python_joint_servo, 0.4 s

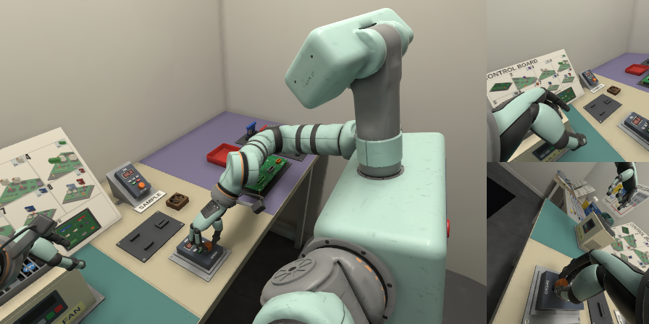R joints 87 26 -62 120 79 -92 73, 396 110 63, 2 3 -100, 48 88 4, 11, tips 13 25 104, 20 48 105, 6 50 104. L joints 63 120 -46 112 159 -53 18, 481 332 217, -9 -52 -85, -99 17 0, 32, tips 13 -9 104, 13 -70 105, 5 -37 62. Torso joints 139. Base. Camera 94 417 564, 46 -71 -54, -85 -53 -2
right.servo_j([1.510, 0.459, -1.084, 2.088, 1.375, -1.598, 1.271])
right.gripper.move(0.011)
right.move_thumb(0.013, 0.025, 0.104)
right.move_index(0.020, 0.048, 0.105)
right.move_middle(0.006, 0.050, 0.104)
left.servo_j([1.103, 2.093, -0.796, 1.953, 2.769, -0.918, 0.309])
left.gripper.move(0.032)
left.move_thumb(0.013, -0.009, 0.104)
left.move_index(0.013, -0.070, 0.105)
left.move_middle(0.005, -0.037, 0.062)
torso.move(0.139)
base.move(0.000, 0.000, 0.000)

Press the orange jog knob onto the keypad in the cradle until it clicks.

right.servo_j([1.515, 0.450, -1.093, 2.066, 1.397, -1.598, 1.265])
right.gripper.move(0.000)
right.move_thumb(0.014, 0.034, 0.102)
right.move_index(0.019, 0.044, 0.104)
right.move_middle(0.005, 0.046, 0.103)
base.move(0.000, 0.000, 0.001)
